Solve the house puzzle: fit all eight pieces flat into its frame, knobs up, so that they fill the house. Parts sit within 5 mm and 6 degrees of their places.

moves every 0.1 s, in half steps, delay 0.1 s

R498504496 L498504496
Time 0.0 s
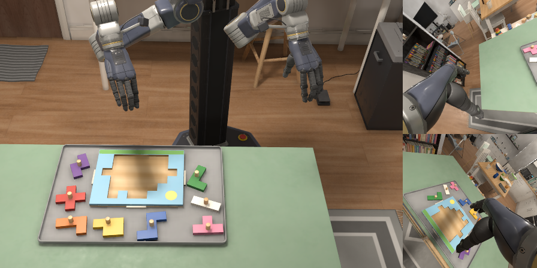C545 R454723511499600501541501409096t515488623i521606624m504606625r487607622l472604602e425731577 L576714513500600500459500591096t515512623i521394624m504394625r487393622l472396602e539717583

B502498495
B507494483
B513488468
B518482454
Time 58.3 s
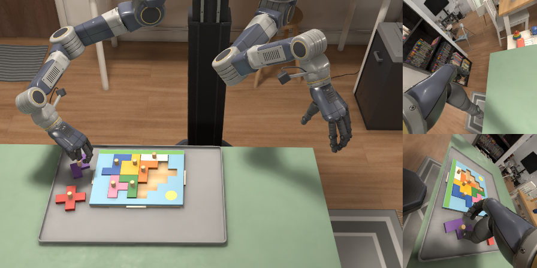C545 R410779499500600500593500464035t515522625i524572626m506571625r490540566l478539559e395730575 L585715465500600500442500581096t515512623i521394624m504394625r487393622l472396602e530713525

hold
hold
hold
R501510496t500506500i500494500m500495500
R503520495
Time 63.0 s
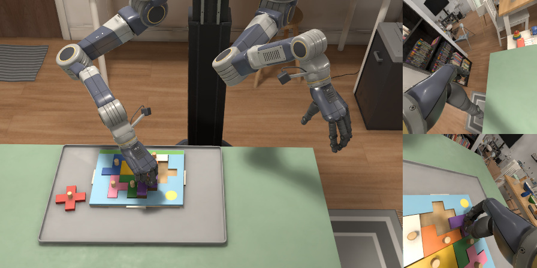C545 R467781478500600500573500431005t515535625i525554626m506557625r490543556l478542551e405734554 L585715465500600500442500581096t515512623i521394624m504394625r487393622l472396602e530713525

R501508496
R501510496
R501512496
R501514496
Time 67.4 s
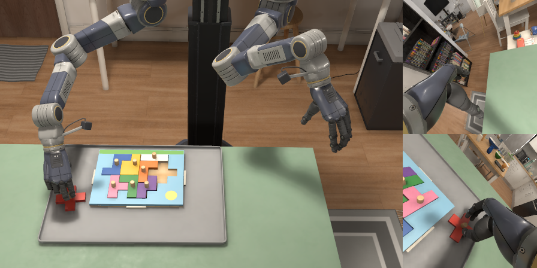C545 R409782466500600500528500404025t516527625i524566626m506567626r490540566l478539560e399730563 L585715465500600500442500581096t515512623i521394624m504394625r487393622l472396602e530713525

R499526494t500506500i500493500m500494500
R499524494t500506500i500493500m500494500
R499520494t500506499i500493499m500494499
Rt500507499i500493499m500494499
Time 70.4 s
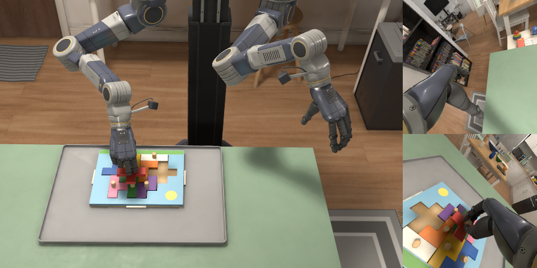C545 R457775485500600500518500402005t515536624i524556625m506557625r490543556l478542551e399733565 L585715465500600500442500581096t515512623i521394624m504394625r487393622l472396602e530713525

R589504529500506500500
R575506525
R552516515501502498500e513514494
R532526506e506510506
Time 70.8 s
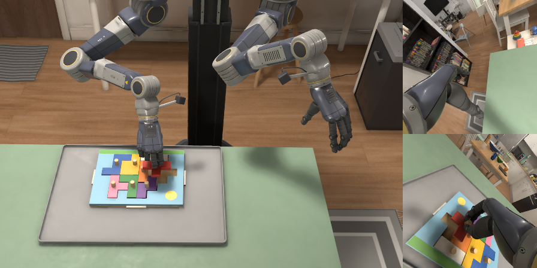C545 R475776492500600500515500401005t515536624i524556625m506557625r490543556l478542551e406739557 L585715465500600500442500581096t515512623i521394624m504394625r487393622l472396602e530713525

R513528502
R504524498
R501516496
hold
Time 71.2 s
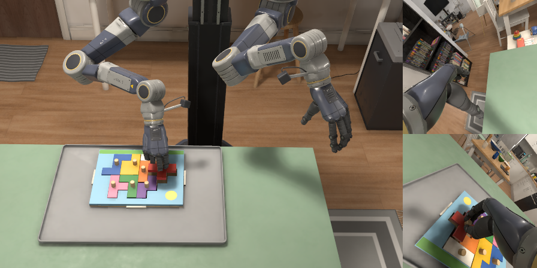C545 R477781493500600500515500401005t515536624i524556625m506557625r490543556l478542551e408741557 L585715465500600500442500581096t515512623i521394624m504394625r487393622l472396602e530713525

R502504497
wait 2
R502506497
R503510495500498500500
R502510494
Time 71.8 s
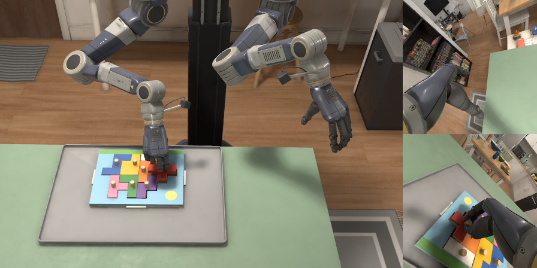C545 R478781493501600500515500401005t515536624i524556625m506557625r490543556l478542551e408742557 L585715465500600500442500581096t515512623i521394624m504394625r487393622l472396602e530713525

R501510496
R502510497
R502512497
R501514496
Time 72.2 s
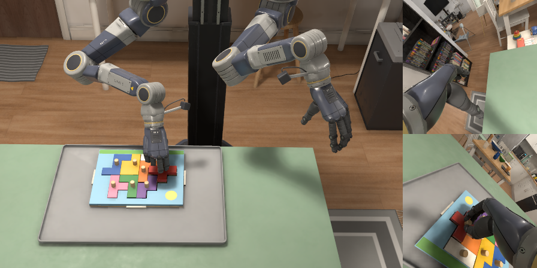C545 R478783493501600500516500401005t515536624i524556625m506557625r490543556l478542551e408742558 L585715465500600500442500581096t515512623i521394624m504394625r487393622l472396602e530713525

R501516496
R502512497
R502510497
R501508496
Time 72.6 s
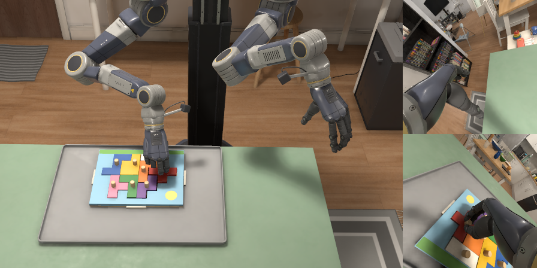C545 R478785493501600500516500401005t515536624i524556625m506557625r490543556l478542551e409743558 L585715465500600500442500581096t515512623i521394624m504394625r487393622l472396602e530713525

R501508496
hold
hold
R502502497501498503500t501506499i499496499m500497499
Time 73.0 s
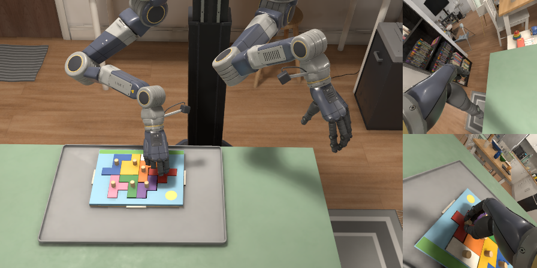C545 R478786493501600500516500401005t515536624i524556625m506557625r490543556l478542551e409744559 L585715465500600500442500581096t515512623i521394624m504394625r487393622l472396602e530713525

Rt500502500i500498500m500499500
R501502496500500500500t500499500i500501500m500501500
Rt500498500i500502500m500502500
Rt500497499i500504499m500503499
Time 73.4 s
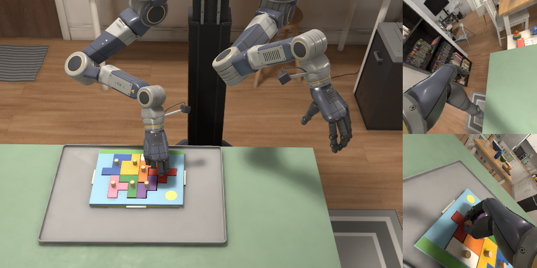C545 R478786493500600500516500401008t514534625i524557626m506558625r490543556l478542551e409743558 L585715465500600500442500581096t515512623i521394624m504394625r487393622l472396602e530713525

R502502497t500496500i500504500m500504500
R502492497t500489500i500513500m500512500r500498504l501498503
R499478497r500499503l500499503
R492464502502498501500r500498507l501498505
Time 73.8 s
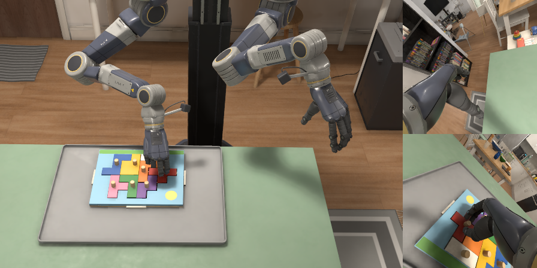C545 R478784493500600500516500401024t514527625i524566626m506566625r490542558l478541553e408743558 L585715465500600500442500581096t515512623i521394624m504394625r487393622l472396602e530713525

R481458504502496501500r500499504l500499503e467470521
R457454510500492500500t501499500r500500504l500500503e455462547
R436454521500488500500r500500502l500500502e445458577
R418446528500486500500r500500502e441446602
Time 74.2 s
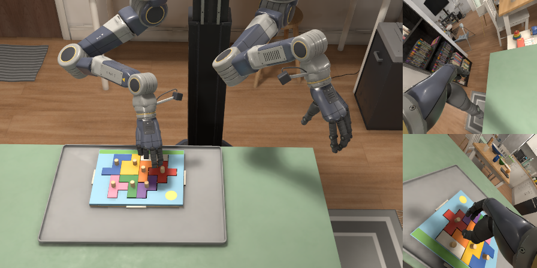C545 R470773495500600500520500402034t515522624i524571626m506571625r490541563l478540557e403737560 L585715465500600500442500581096t515512623i521394624m504394625r487393622l472396602e530713525

R409440529502484501500r500500502l500500501e446444615
R414442530502484501500r500500502l500500501e462450616
R427452524500484500500r500499501e475456608
R450466515500490500500r500499501
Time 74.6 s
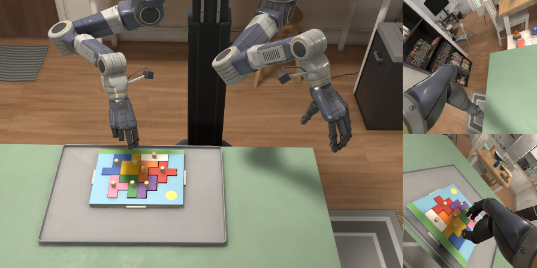C545 R451760503500600500532500405034t515522624i524571626m506571625r490541566l478540559e393727578 L585715465500600500442500581096t515512623i521394624m504394625r487393622l472396602e530713525

R470480506503494499500l501499501
R486492500
hold
hold
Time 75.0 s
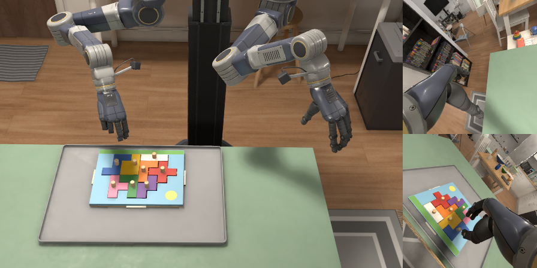C545 R445756505500600500536500407034t515522624i524571626m506571625r490540566l479539560e391722585 L585715465500600500442500581096t515512623i521394624m504394625r487393622l472396602e530713525

hold
hold
hold
hold
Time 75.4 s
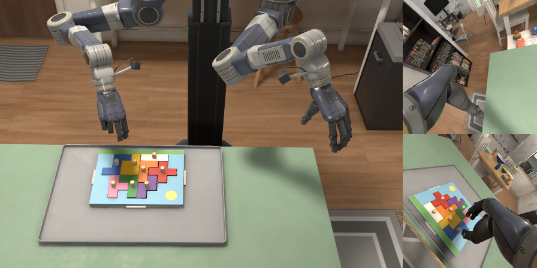C545 R445756505500600501536501407034t515522624i524571626m506571625r490540566l479539560e391722585 L585715465500600500442500581096t515512623i521394624m504394625r487393622l472396602e530713525

hold
hold
hold
hold
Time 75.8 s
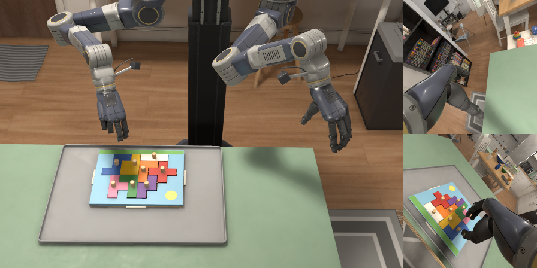C545 R445756505500600501536501407034t515522624i524571626m506571625r490540566l479539560e391722585 L585715465500600500442500581096t515512623i521394624m504394625r487393622l472396602e530713525

done
